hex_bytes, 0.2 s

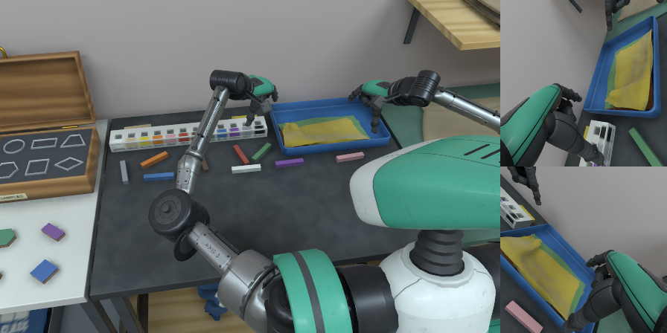R 312 674 864, -10 97 20, -43 -22 88, 72, tips 15 -12 123, 15 106 124, 6 43 74, -10 40 66, -21 39 60. L 39 680 883, 3 97 26, -67 21 -72, 67, tips 15 9 124, 15 -103 125, 6 -43 75, -10 -40 66, -21 -39 60. Base. Camera 1593, 1 72 70, 100 -1 0

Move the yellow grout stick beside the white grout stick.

80080080080080080041D8008008008008008008008008008008008008008008007A18228607FB79D99E4F1800800800800800800800800800800800800800800800800800800
